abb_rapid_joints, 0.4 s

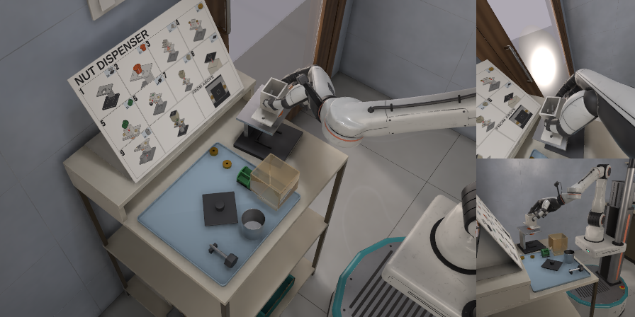R joints -30 -10 122 -86 66 145, 617 101 206, 77 16 -62, 19 -98 -1, 32, tips 21 29 177, 21 103 178, 9 64 89, -14 61 80, -31 59 73. Torso joints 325. Camera 114 838 1138, 38 -45 -81, -76 -65 0
MoveAbsJ [-30.4,-10.1,122.0,-85.7,66.3,144.7], vmax, fine, tool0;
g_MoveTo 32.5;
Set_thumb [21.3,29.3,176.6];
Set_index [21.1,102.6,177.8];
Set_middle [9.0,63.5,89.2];
Set_ring [-14.3,61.1,79.8];
Set_little [-31.1,59.5,72.5];
Set_torso [325.2];

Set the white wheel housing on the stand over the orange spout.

MoveAbsJ [-30.7,-9.3,122.3,-86.6,66.6,146.9], vmax, fine, tool0;
g_MoveTo 16.9;
Set_thumb [22.8,50.0,172.6];
Set_index [23.5,83.5,174.0];
Set_middle [9.0,63.6,89.1];
Set_ring [-14.5,61.5,79.5];
Set_little [-30.5,59.5,72.5];
